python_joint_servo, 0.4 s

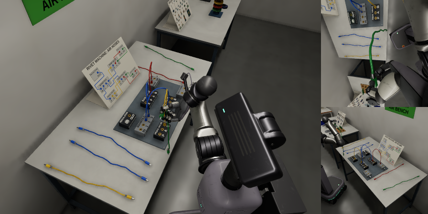R joints 171 95 91 136 124 109 48, 263 -246 478, 98 17 -12, -13 8 -99, 2, tips 15 28 90, 16 48 92, 6 38 52, -8 37 47. Torso joints 825. Base. Camera 336 261 1118, -9 -65 -76, -99 10 4
arm.servo_j([2.980, 1.660, 1.595, 2.382, 2.158, 1.896, 0.845])
arm.gripper.move(0.002)
arm.move_thumb(0.015, 0.028, 0.090)
arm.move_index(0.016, 0.048, 0.092)
arm.move_middle(0.006, 0.038, 0.052)
arm.move_ring(-0.008, 0.037, 0.047)
torso.move(0.825)
base.move(0.000, 0.000, 0.000)

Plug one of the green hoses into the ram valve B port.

arm.servo_j([2.796, 1.683, 1.834, 2.372, 2.187, 1.969, 0.861])
arm.gripper.move(0.000)
arm.move_thumb(0.017, 0.052, 0.075)
arm.move_index(0.021, 0.025, 0.071)
arm.move_ring(-0.009, 0.037, 0.046)
